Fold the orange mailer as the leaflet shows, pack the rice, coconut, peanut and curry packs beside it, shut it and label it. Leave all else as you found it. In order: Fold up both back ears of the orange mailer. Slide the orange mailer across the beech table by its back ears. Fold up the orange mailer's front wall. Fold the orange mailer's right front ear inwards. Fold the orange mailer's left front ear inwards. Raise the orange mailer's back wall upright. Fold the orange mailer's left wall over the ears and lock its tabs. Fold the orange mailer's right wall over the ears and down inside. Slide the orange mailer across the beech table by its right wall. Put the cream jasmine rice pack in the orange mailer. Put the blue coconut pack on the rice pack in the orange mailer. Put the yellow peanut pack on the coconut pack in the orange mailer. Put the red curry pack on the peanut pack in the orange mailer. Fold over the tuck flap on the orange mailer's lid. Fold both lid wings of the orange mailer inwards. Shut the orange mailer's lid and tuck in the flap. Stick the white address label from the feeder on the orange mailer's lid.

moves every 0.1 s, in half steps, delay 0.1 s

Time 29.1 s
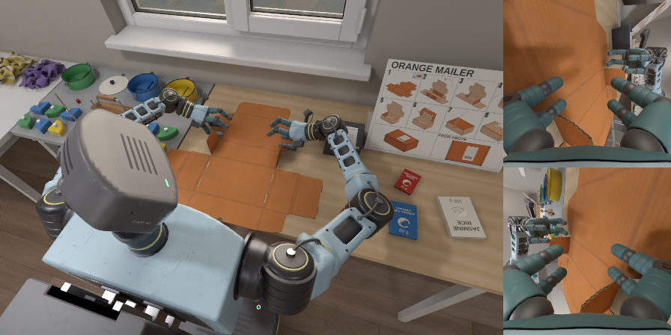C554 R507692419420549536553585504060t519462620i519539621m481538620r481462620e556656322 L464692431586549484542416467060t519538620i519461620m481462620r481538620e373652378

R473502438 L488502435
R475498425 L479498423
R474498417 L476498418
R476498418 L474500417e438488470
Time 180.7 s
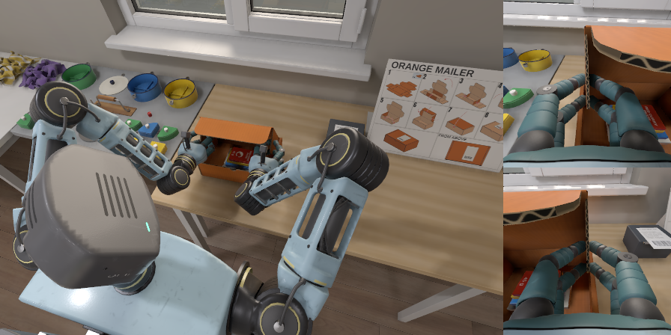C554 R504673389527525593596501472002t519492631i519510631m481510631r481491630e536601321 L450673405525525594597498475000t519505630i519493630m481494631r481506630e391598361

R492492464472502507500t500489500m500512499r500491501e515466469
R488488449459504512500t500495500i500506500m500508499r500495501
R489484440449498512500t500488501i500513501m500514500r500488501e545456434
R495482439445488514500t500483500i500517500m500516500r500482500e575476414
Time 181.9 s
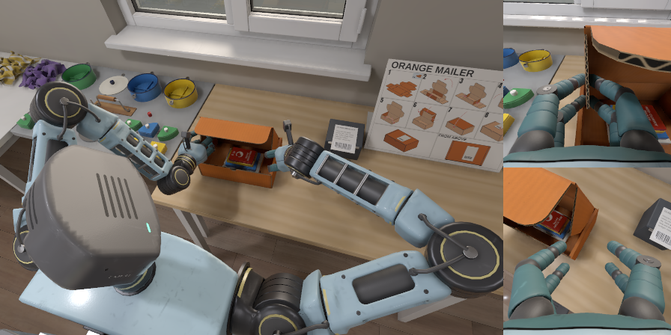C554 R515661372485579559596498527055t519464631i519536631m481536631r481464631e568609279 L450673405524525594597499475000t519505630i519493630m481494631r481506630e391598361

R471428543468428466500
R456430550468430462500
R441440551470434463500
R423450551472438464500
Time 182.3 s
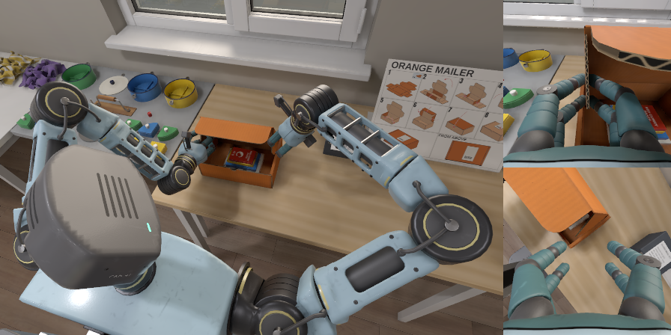C554 R512648379481593531571492569056t519464631i519536631m481536631r481464631e558599297 L450673405524525594597499475000t519505630i519493631m481494631r481506630e392598361

R407462553473440466500
R395472552476444465500 Li500534476
R392488550480454473500e357492598
R398506545485466479500
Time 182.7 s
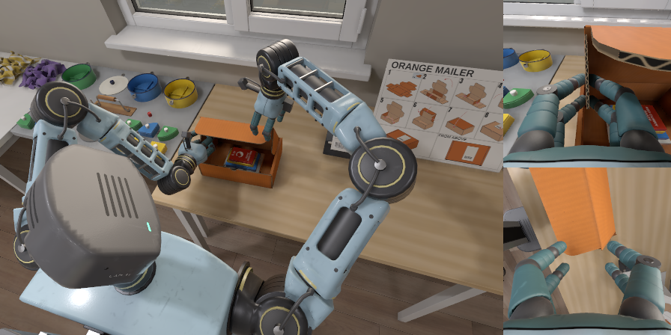C554 R497642387493599510541494591056t519464631i519536631m481536631r481464631e535595318 L450673405524525594597499475000t519505630i519493630m481494631r481506630e392598361

R413520538492478487500
R429530533497486490500
R455538521499492494500
R479542512
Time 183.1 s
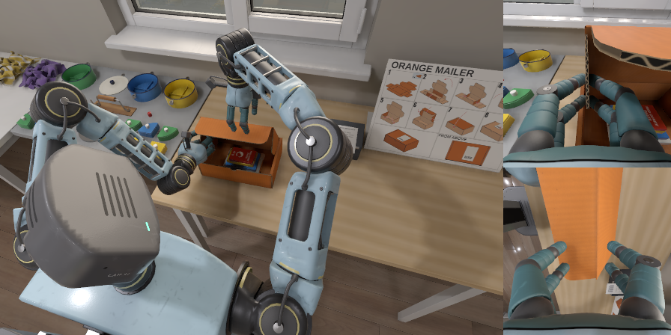C554 R483645394500600503528497596056t519464631i519536631m481536631r481464631e519598326 L450673405524525594597499475000t519505630i519493630m481494631r481506630e392598361

R496532505
hold
R501506498
hold
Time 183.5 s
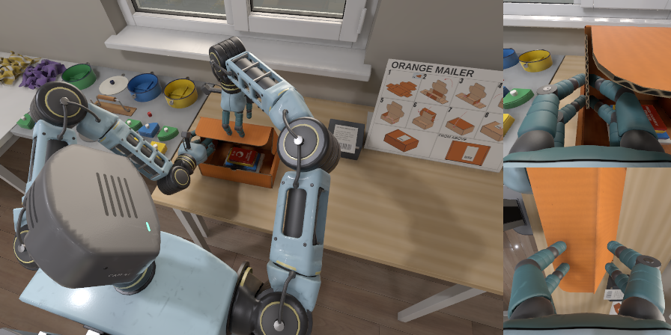C554 R481650395501600503527497596056t519463631i519536631m481536631r481464631e519600327 L450673405524525594597499475000t519505630i519493630m481494631r481506630e391598361

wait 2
Lt500475483i500533477r500467476
hold
R503500500
hold
Rt499501500
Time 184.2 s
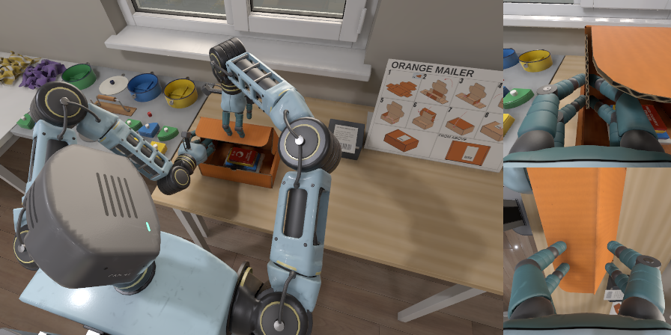C554 R481650395501600503527497596056t519464631i519536631m481536631r481464631e519600327 L450673405524525594597499475000t519505630i519493630m481494631r481506630e392598361

hold
hold
L500500497t500486493i500518491m500520489r500482490
Rt500501500 L499500494t500499500i500499500m500499500r500499500
L499500494502500501500t500502500i500498500m500498500r500502500
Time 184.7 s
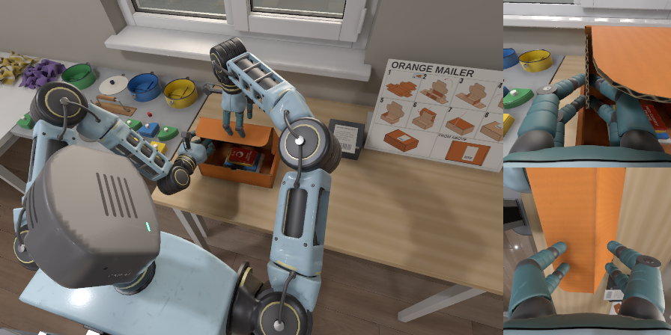C554 R482650395501600503527497596056t518464631i519536631m481536631r481464631e519600327 L450673405524525594597499475000t519506630i519492631m481493631r481506630e392598361

L499498492500502503500t500504500i500496500m500497500r500504500
Rt501501500 L496498485495500504500t500511500i500491499m500491499r500511500
R500500497 L496494475486500505500t500512500i500489499m500489499r500511500
L491490461472498507500t500508501i500492500m500490499
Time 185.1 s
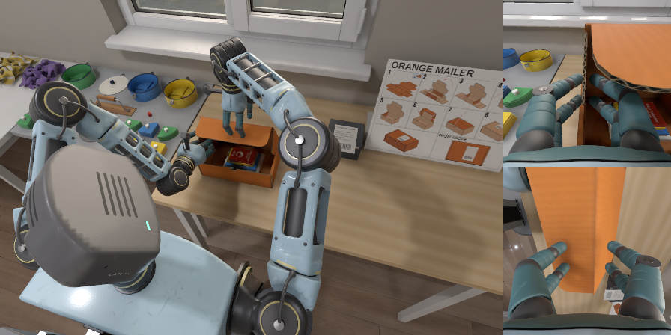C554 R482650395501600503527497596055t519464631i519536631m481536631r481464631e519600327 L450673402524528593597500475015t519515631i519484631m481484631r481515631e391597360

L485488449459496512500t500505500r500506500
L477484444448502514500t500514500i500486500m500486500r500515500e413464464
L471482444447512516500t500514500i500487500r500514500e377484462
Rt500499500 L458478462448532517500r500512500e328518454
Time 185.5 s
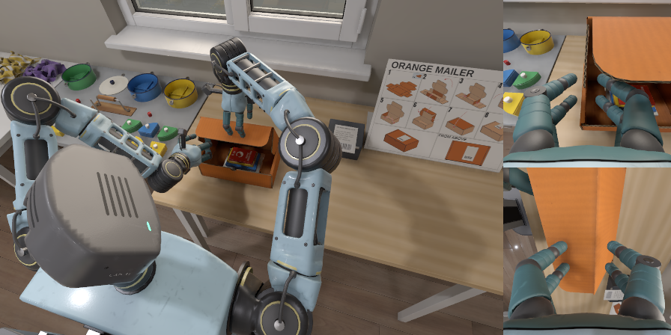C554 R482651395501600503527497596055t519465631i519536631m481536631r481464631e519600327 L447672395521549585597501475034t519525631i519475631m481474631r481524631e384592356

L446474483455550517500e303550438
L440462501463566517500e306574423
L442450512467574518500i500499500e342586425
Rt500499501 L446438520473578517500e385592441
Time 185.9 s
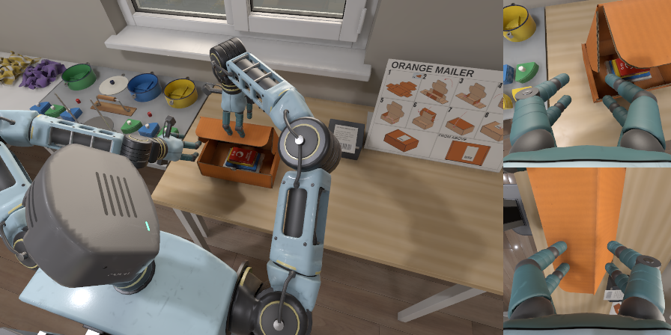C554 R481651395501600503527497596055t519464631i519536631m481536631r481464631e519600327 L436667392536574557583503444049t519533631i519468631m481467631r481533631e347601343

L452434529474574516500e432580471
R503506492 L473458554470548503500e485554511
R502510484503500500500 L496488584463514490500e529524546
R501514478503498500500 L515510605459488482500
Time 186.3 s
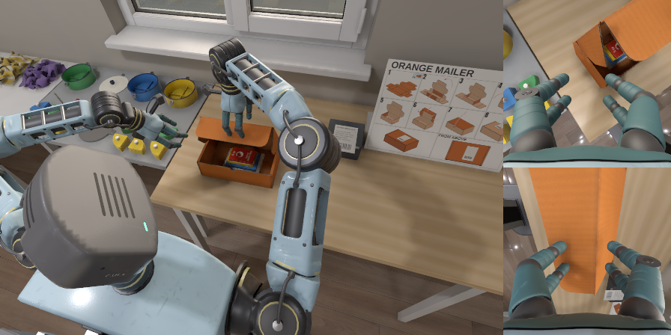C554 R481651394501600503527496596056t519464632i519536631m481536631r481464631e520600327 L431659400547583531562493422049t519533631i519467631m481467631r481533631e340611342

R500516476503498500500 L524520614457476481500
R498516476t499500499 L533524611461472482500
R496514478 L545526602463472483500
R498516479503498500500 L566526585466472485500
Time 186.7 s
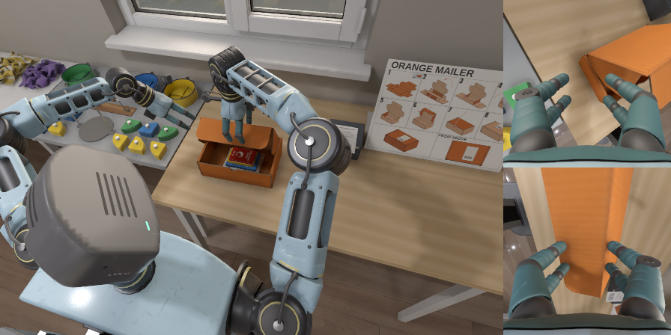C554 R481654392501600505526495596056t518464631i519536631m481537631r481464631e523599326 L435663417552584518569471434049t519533631i519467631m481467631r481533631e350611352

R499516482 L587528571469474488500
R499518482m500499501 L602528560472476487500
R499518484500500500500t501500500 L607530553474478488500
R498518486 L606532548475480487500
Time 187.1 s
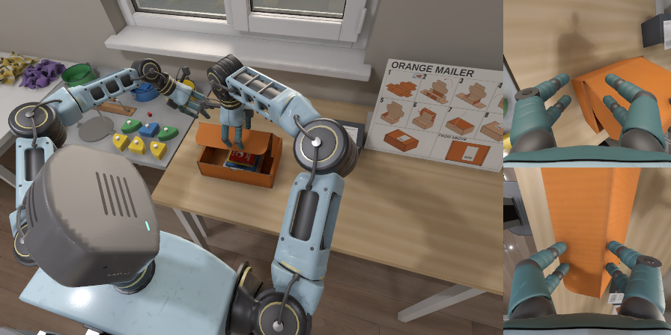C554 R480656389502600506526493596057t518464631i519537631m481537631r481464631e526598324 L449667429556582509574454452049t519533631i519467631m481467631r481533631e368614363

R499518487500500500500i500499500 L606538535478482489500
R500516490503500500500r500501500 L602550510486486492500
R500516493m500498500 L597560486
R499514494503500500500 L591564470e559528501
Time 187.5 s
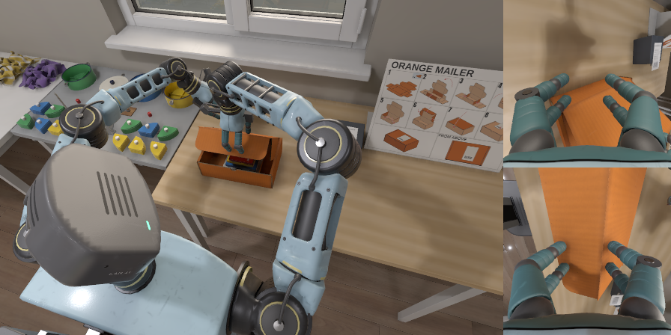C554 R480659387502600508526492596057t519463631i519536631m481537631r481463631e527599324 L469676434561579503575444465049t519533631i519467631m481467631r481533631e392624369

R500516497i500499500 L581562463e548520498
R501520498503500500500 L559554464
R502524501506500499500 L536542467
R502532504511500498500t499501500e503500500 L516524477
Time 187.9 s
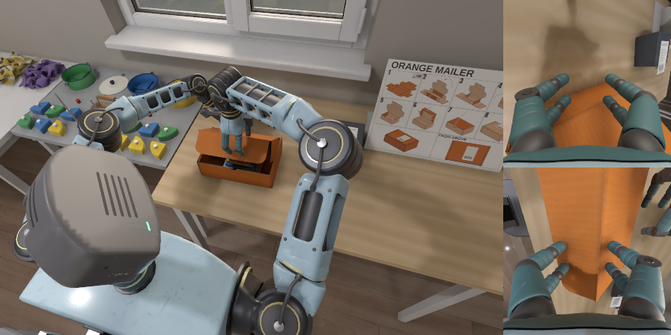C554 R480662387503600509526490596057t519463631i519536631m481536631r481463631e528599324 L480685429561579504575444466049t519533631i519467631m481467631r481533631e397626369

R502540507518500496500 L506512485
R503542512524500495500r500502500
R505538516528500493500t500502501
R505528516524500495500r500503501
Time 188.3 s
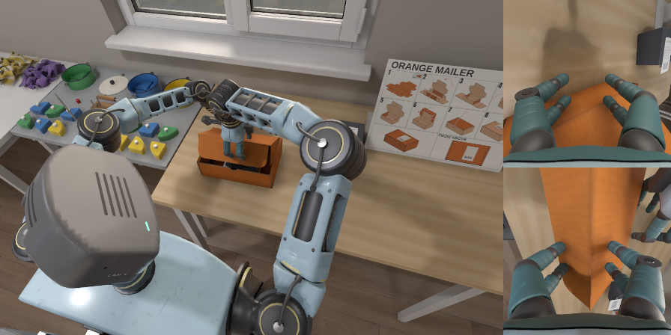C554 R480668389506597522525478594057t518463631i519536631m481536631r481462631e529598323 L481687426561579504575444465049t519533631i519467631m481467631r481533631e397627369

R505518511515500496500m500499499r500504500
Rt500502500
Rm500501500r500503500 Lm500500501
hold
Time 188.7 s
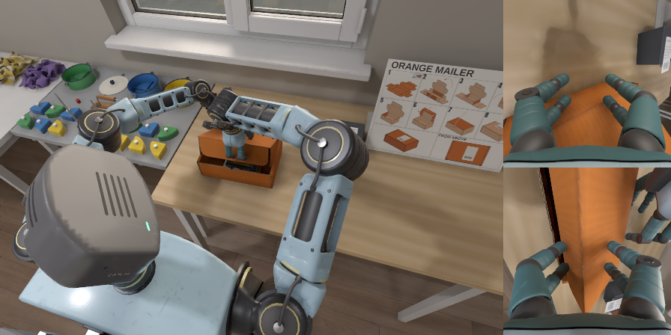C554 R481670391507596527525472593055t518464632i519536631m481535631r481464631e529598323 L481687426560580504575444465049t519533631i519467631m481467631r481533631e397627369

hold
R496516495515500496500t501502500
R493532490528500493500
R490544483536500492500t501501500
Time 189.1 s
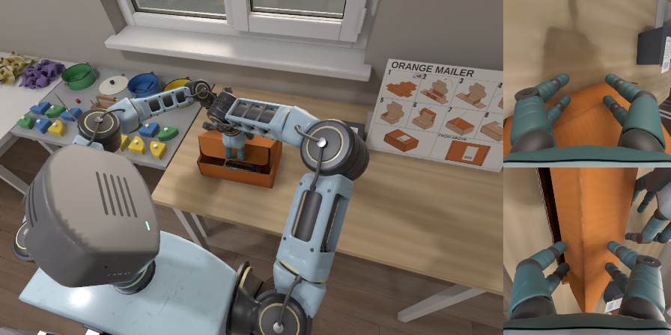C554 R481672390509594534524465591055t519465631i519536631m481536631r481465631e529597322 L481687426560580504575444465049t519533631i519467631m481466632r481533631e397627369

R491544481533500492500r500501500
R493530482512498497500
R495512486488498503500t500501499
R495504489466500510500i500499500 Lm500502499
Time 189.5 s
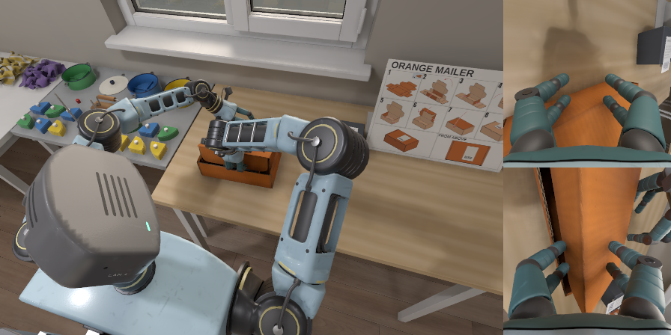C554 R480678388512590543523456587058t519464631i519539631m481539631r481464631e527595322 L481687426561580504575444465049t519533631i519467631m481466632r481533631e397627369

R496504492456500513500i500497500m500497500
R496510492451500513500t499504500i500494500m500494500r500506500
R495516489451498513500t499506500i500490499m500490499r500509499
R495524489456498513500t500499501i500498500m500497500r500499500
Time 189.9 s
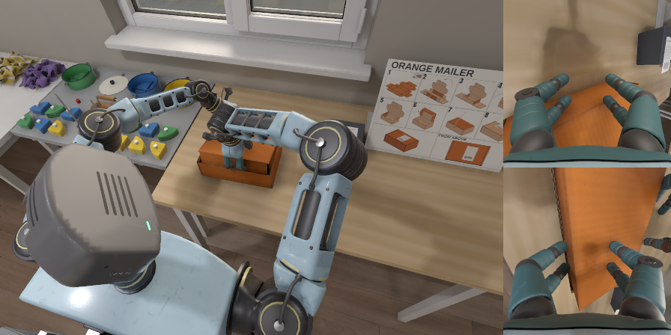C554 R479679386505598518525481595054t518467631i519537631m481537631r481467631e529602325 L481687426560580504576444465049t519533631i519467631m481468631r481533631e397627369

R497530490465500511500i500498500r500496500 L500498497
R498526493475500507500t500496500
R499518494485500504500e486518512
Ri500501500r500499500e490508507 Lm500499500
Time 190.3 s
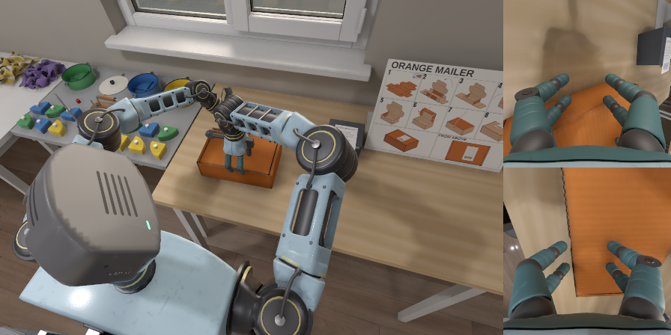C554 R479683385501600502526498597055t519464631i519535631m481538631r481464631e527608328 L481687427561579504576444466049t519533631i519467631m481468631r481533631e397627369

Ri500501500m500497500
R500502497m500496500 Lm500499501
hold
Rm500495500
hold
R501488496t500512500i500488500m500487500r500512500 L489490502t500495500i500505500m500505500r500495500
R504462495m500488500 L469474512
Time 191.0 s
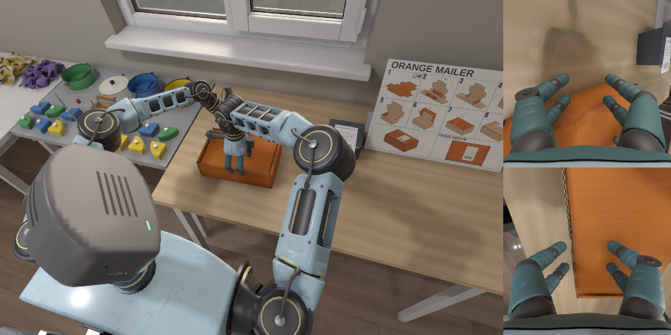C554 R479683385500600501526499597055t518464631i519536631m481538631r481464631e527607328 L481687426561579504575444465049t519533631i519467631m481467632r481533631e397626369

R514444495499504512500t500511500i500489500m500488500r500512500 L452456522t500495500m500505499
R530444497498512530500t500506499i500490498m500489498r500511498 L441448526t500496500i500504500m500505499r500495500
R548458498496520549500t500502500i500497500m500496500r500503500 L440446528t500494498i500510498m500511497r500490498
R563472499497526562500t500509498i500488497m500488497r500513496 L440446528t500498500i500502500m500503500r500497500
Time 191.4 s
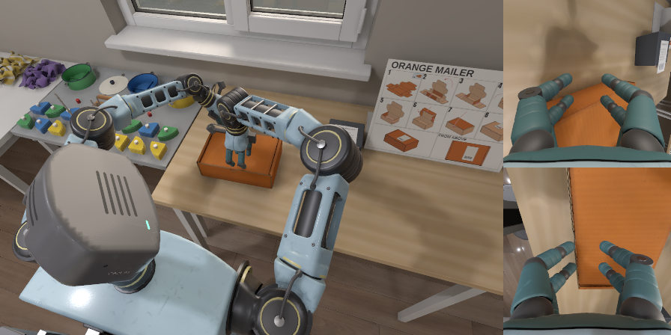C554 R481675384491600500529503596029t518477631i519523630m481523631r481478631e536607324 L473680430561579504575444466038t519526631i519473631m481473631r481527631e392624369

R570478499497532569500t500500501i500501501m500501501r500498501 L441448524499500504500t500492498i500512497m500512497r500488497
R571482497497536572500 L440452511500498510500t500502501i500498501m500497501r500502501
R570484496495540571500t500496501e592560428 L442456495499498519500i500497501r500503501
R570486496495544568500 L443462476496496529500
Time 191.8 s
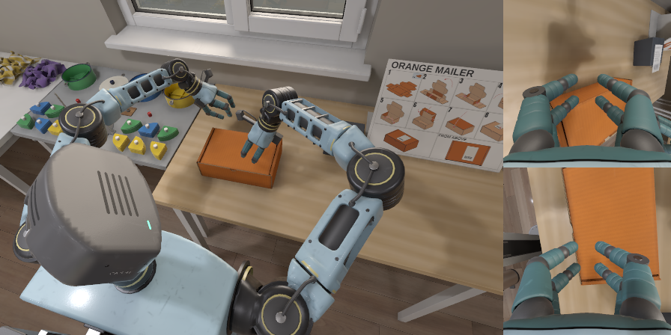C554 R492672384453588504542519589026t518478631i519521631m481521631r481479631e555616312 L463672434558581505577447466027t519522630i519479630m481479630r481521630e387619368

R568488498492548566500r500499500 L443466466496496536500
R567490497490550565500 L445468460495496541500
R567492497490552562500 L445468457495496541500
R567492497491554560500 L445468457495496541500
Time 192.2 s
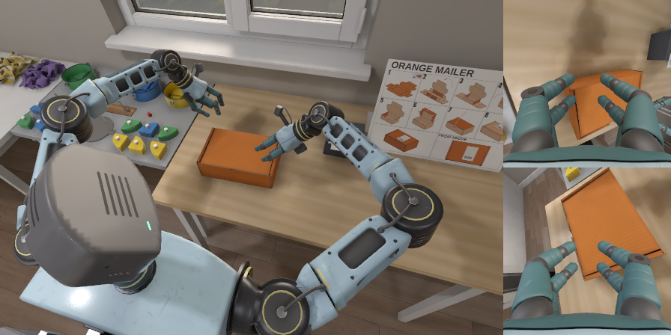C554 R502669384426564518554541573029t518477631i519522631m481523631r481477631e565626299 L454666429541591504587462469035t519526631i519475631m481475631r481525631e384610366

R565492496489554559500 L443470456495494541500e507450483
R564490494489556556500 L443470456494496542500e510456483
R562486496487558555500 L445470457494496542500e509468487
R562484496488560553500 L445470457494496542500e508474489
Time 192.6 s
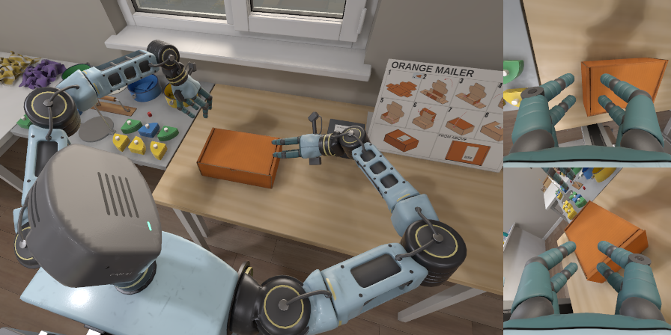C554 R514667384417539541556565552029t518477631i519522631m481523631r481477631e571633285 L444661422519598503594483472035t519526631i519475631m481474631r481525631e383602362

R561482495487562552500 L453474466495496534500e508482493
R561484495486564549500 L469484478496498522500
R561486495487564548500
R561490498487566545500 L495500496499500504500
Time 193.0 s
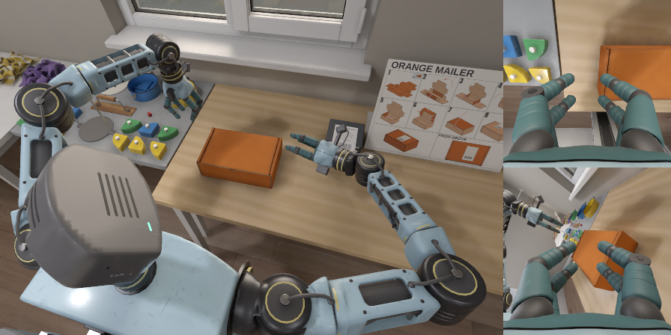C554 R525664385429519568548584526029t518477631i519522631m481523631r481477631e573635272 L437658417501600500597499474035t519526631i519475631m481474631r481525631e383600361

R554496497489558539500
R538502495491544526500
R525504496495530516500
R517504497496522512500
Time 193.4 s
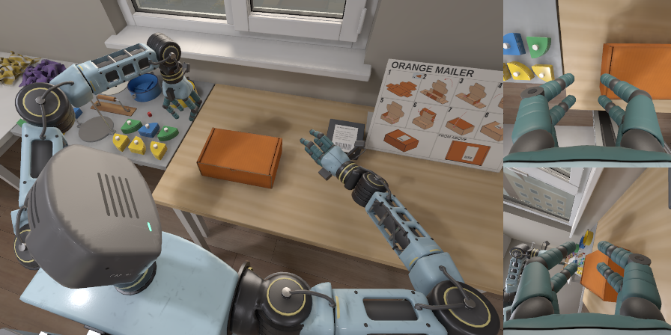C554 R534663385451511586534594508029t518477631i519522631m481523631r481477631e573636264 L437658417500600500597500474035t519526631i519475631m481474631r481525631e384600361

R516502499497520510500
R516502499497518510500
R513502499497518510500
R510502500496518509500e499518492
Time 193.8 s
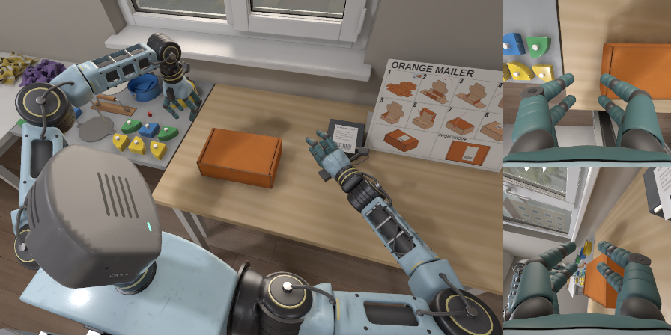C554 R537664385459510591530595503029t518477631i519522631m481523631r481477631e573637262 L437658417500600500597500474035t519526631i519475631m481474631r481525631e384600361

R502504501496514509500e493546490
R511508498497516508500
R518510496499518509500
R525510493498520506500
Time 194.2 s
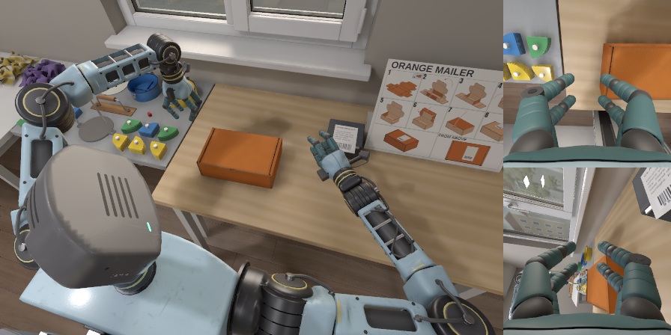C554 R538665385468510594524597498029t518477631i519522631m481523631r481477631e571645259 L436658417500600500597500474035t519526631i519475631m481474631r481525631e384600361

R524510495498520506500
R522510496497520508500
R520510497499520509500
R517510497499518509500e467568491
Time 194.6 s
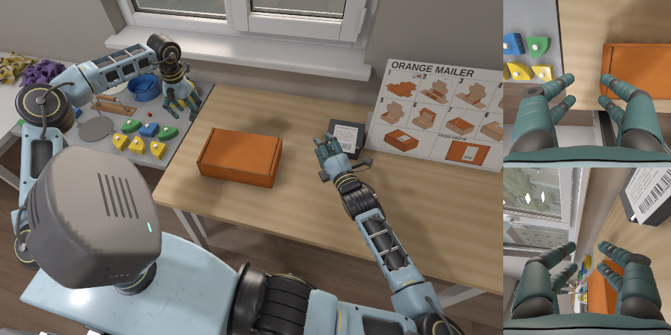C554 R543667385478511597519598493029t518477631i519522631m481523631r481477631e566658256 L437658417500600500597500474035t519526631i519475631m481474631r481525631e384600361

R518514499499522509500e459574492
R533530499495538514500e427610499
R550546499493556520500e392640505
R563556499492568521500e374640520
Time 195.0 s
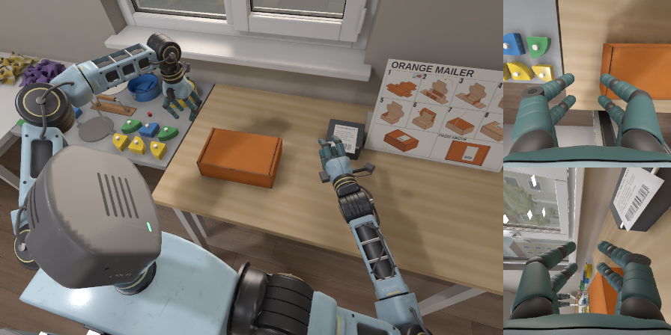C554 R546669385489511599513599490029t518477631i519522631m481523631r481477631e561668254 L437658417500600500597500474035t519526631i519475631m481474631r481525631e384600361

R563554499491568519500e380612532
R546538499493552512500e413572531
R526522499497534508500e449538522
Re478518514
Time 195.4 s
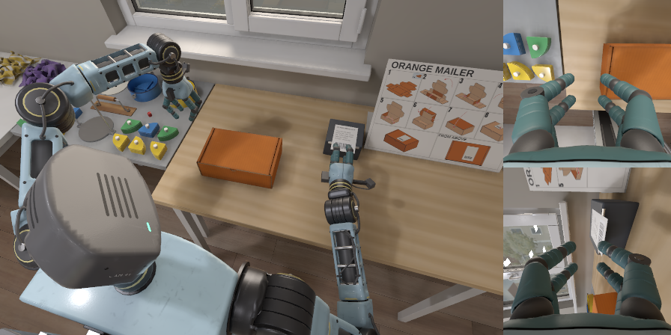C554 R557679385523517596497599483029t518477631i519522631m481523631r481477631e543687257 L436658417500600500597500474035t519526631i519475631m481474631r481525631e384600361

L500498497
hold
hold
hold
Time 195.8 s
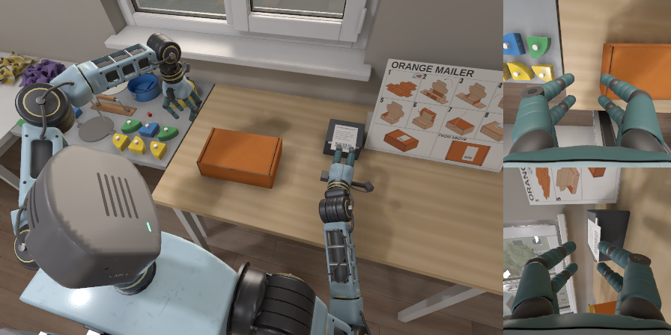C554 R559680385529518594495598483029t518477631i519522631m481523631r481477631e540690259 L437658417500600500597500474035t519526631i519475631m481474631r481525631e384600361

hold
hold
L497500498
R498496499
hold
L498500499
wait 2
R498502499
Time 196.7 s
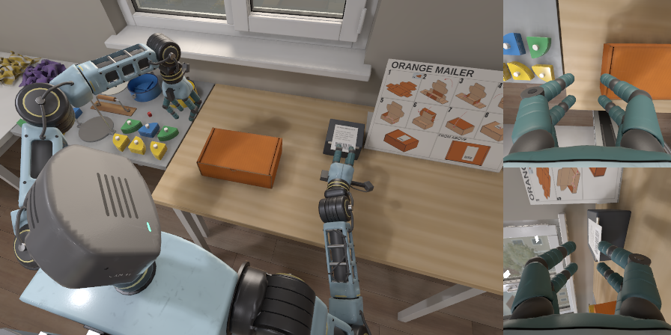C554 R559680385529518594495598483029t518477631i519522631m481523631r481477631e540690259 L436658417500600500597500474035t519526631i519475631m481474631r481525631e384600361

R502518504500498500500
R505536511
R509540521500496500500
R510532527t500505500i500495500m500495500r500505500
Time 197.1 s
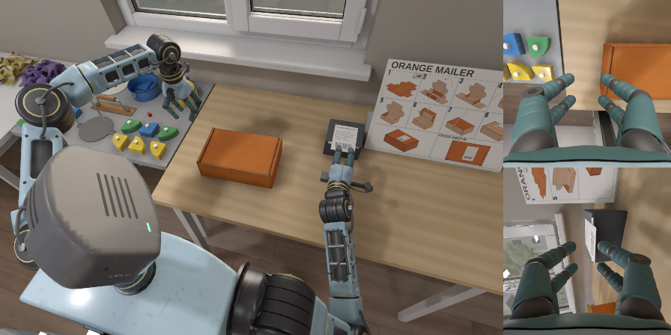C554 R559684387528517594495598483029t518477631i519522631m481523631r481477631e539690260 L436658417500600500597500474035t519526631i519475631m481474631r481525631e384600361

R511520533
R511510535t500505500i500495500m500494500r500505500
R508504533t500505500i500495500m500494500r500505500
R507500528t500505500i500495500m500495500r500505500
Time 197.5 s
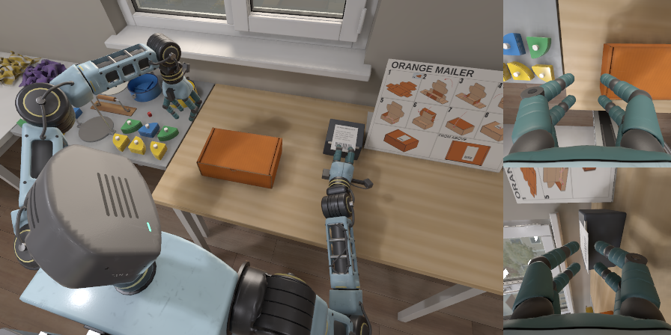C554 R561687393527517595495598483018t518483631i519517631m481517631r481483631e541690265 L436658417500600500597500474035t519526631i519475631m481474631r481525631e384600361

R504498518t500505500i500495500m500495500r500505500
Rt500505500i500495500m500495500r500505500
Rt500505500i500495500m500495500r500505500
Rt500505500i500495500m500495500r500505500
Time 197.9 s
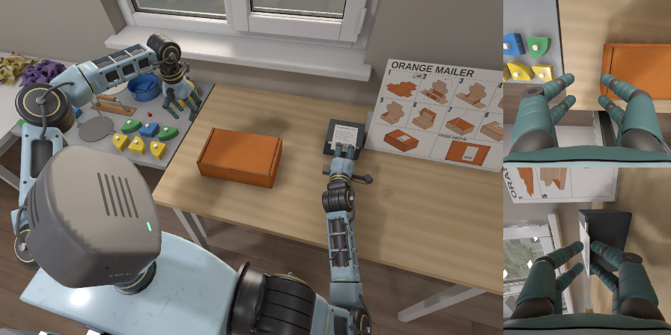C554 R562687396527518595495598483006t518489631i519512631m481511631r481488631e541689268 L436658417500600500597500474035t519526631i519475631m481474631r481525631e384600361

Rt500505500i500495500m500494500r500505500
Rt500505500i500495500m500494500r500505500
Rt500501500i500499500m500498500r500501500
Rt500503498i500495497m500494497r500506497
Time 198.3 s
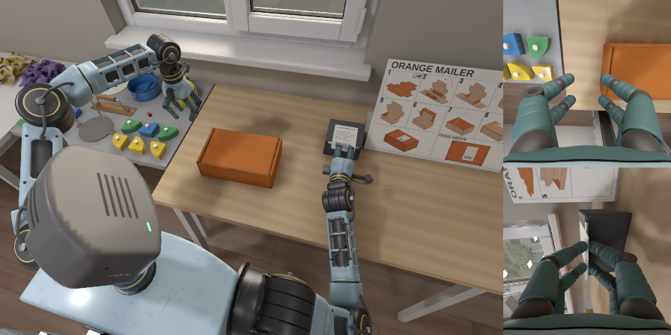C554 R562687395527518595495598483000t518493632i519508632m481507632r481492632e541689268 L436658417500600500597500474035t519526631i519475631m481474631r481525631e384600361

Rt500506496i500490495m500490494r500510495
Rt500509496i500488494m500487493r500513494
Rt500508496m500488494r500511494
R498498496
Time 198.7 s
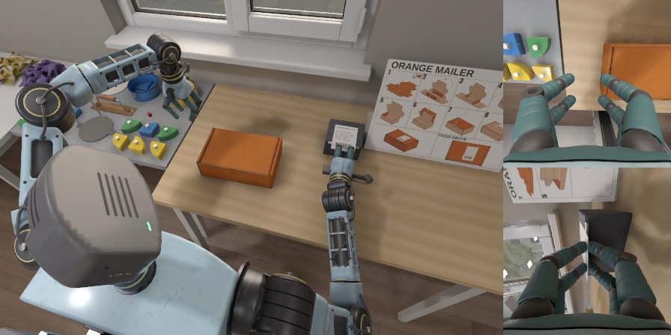C554 R562687396527518595495598483000t518494630i519506630m481506631r481494631e541689268 L436658417500600500597500474035t519526631i519475631m481474631r481525631e384600361

R498492496
R498480493
R497464490
R495450486 L498498496
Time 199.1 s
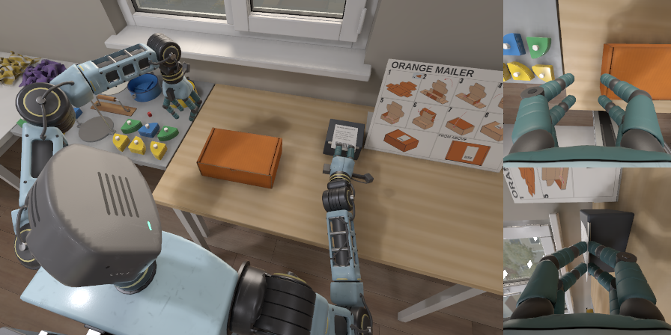C554 R562685395527518595495598483000t518494630i519506630m481506631r481494630e542689268 L436658417500600500597500474035t519526631i519475631m481474631r481525631e384600361

R495438486
R495430489
R477434491
R443452490e489508512
